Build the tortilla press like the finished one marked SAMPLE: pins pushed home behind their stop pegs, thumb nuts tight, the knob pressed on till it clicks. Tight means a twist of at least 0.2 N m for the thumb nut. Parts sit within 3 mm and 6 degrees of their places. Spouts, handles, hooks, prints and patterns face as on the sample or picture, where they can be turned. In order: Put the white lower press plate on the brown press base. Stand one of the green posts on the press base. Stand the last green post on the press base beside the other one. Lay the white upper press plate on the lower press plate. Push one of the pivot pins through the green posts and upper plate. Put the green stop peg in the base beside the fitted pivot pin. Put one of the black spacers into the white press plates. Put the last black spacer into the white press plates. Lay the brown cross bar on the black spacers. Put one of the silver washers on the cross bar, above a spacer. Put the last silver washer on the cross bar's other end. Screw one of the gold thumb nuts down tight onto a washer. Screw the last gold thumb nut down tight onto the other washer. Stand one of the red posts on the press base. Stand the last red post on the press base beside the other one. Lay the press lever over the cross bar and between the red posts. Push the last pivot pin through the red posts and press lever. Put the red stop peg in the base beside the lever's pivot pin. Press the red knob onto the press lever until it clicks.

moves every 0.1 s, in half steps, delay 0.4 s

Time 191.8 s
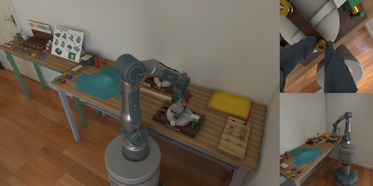C539 R553725472499600494498494400025e486612430

R490498507500608500500
R490498507502610499500
R492498509501610501500
R494498510502610501500
R498498512500610500500
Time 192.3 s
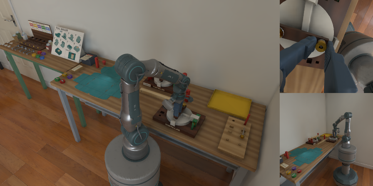C539 R551725473496600495438494422025e486612430

R500498512500610500500
R503498512502610500500
R505498509502610499500
R506498508502610499500
R508498506502610499500
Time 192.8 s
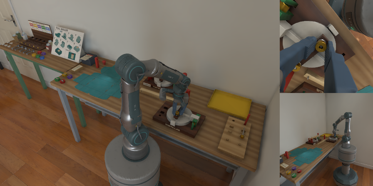C539 R550725476494600500401494514025e487612430

R509498505500610500500
R511498501500610500500
R511498499500610498500
R510498496500610498500
R509498494500610500500
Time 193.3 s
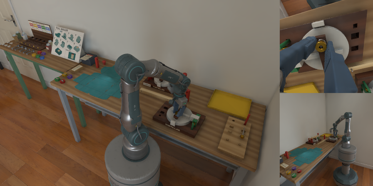C539 R552725479497600505462494592025e486612430

R508498493500610500500
R506498491499610498500
R503498489499610499500
R501498487500612500500
R499498487500612500500
